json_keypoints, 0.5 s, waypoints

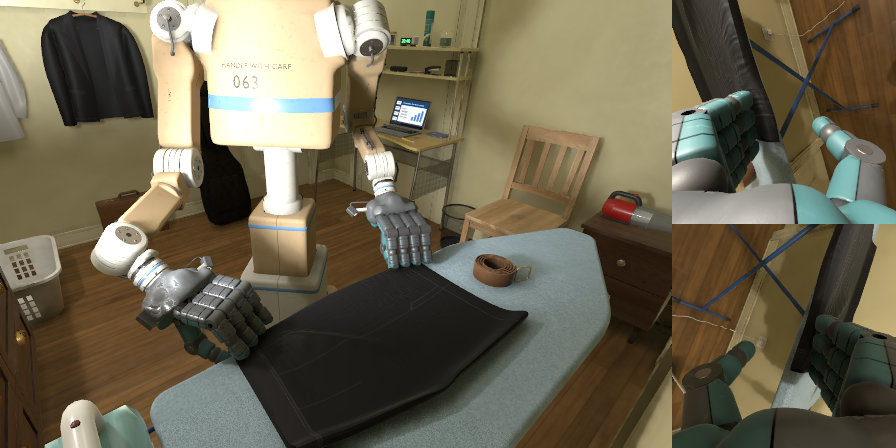R 561 44 863, 16 78 -60, 12 59 80, 85, tips 0 -57 180, 43 54 184, 14 54 184, -14 54 184, -43 54 184. L 247 361 868, 66 25 -71, -66 -26 -70, 85, tips 0 57 180, 43 -54 183, 14 -54 183, -14 -54 183, -43 -54 183. Camera 1027 275 1359, -89 -9 -45, -11 99 1
{"right": {"points": [542.1, -49.7, 935.1, 554.7, 13.2, 820.9, 567.0, 75.3, 904.7], "thumb": [0.0, -57.0, 180.5], "index": [42.7, 53.8, 183.5], "middle": [14.2, 53.8, 183.5], "ring": [-14.2, 53.8, 183.5], "little": [-42.7, 53.8, 183.5]}, "left": {"points": [168.7, 330.4, 953.2, 212.8, 347.1, 831.0, 282.2, 374.2, 904.8], "thumb": [0.0, 57.0, 180.5], "index": [42.7, -53.6, 183.4], "middle": [14.2, -53.6, 183.4], "ring": [-14.2, -53.6, 183.4], "little": [-42.7, -53.6, 183.4]}}

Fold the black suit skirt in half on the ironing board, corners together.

{"right": {"points": [549.1, -46.2, 943.5, 563.1, 19.8, 834.0, 574.3, 74.7, 907.6], "thumb": [0.0, -49.4, 180.4], "index": [42.7, 47.2, 183.5], "middle": [14.2, 47.2, 183.5], "ring": [-14.2, 47.2, 183.5], "little": [-42.7, 47.2, 183.5]}, "left": {"points": [175.0, 328.7, 959.1, 221.4, 346.9, 839.5, 286.0, 371.9, 908.3], "thumb": [0.0, 54.4, 180.5], "index": [42.7, -50.6, 183.4], "middle": [14.2, -50.6, 183.4], "ring": [-14.2, -50.6, 183.4], "little": [-42.7, -50.6, 183.4]}}
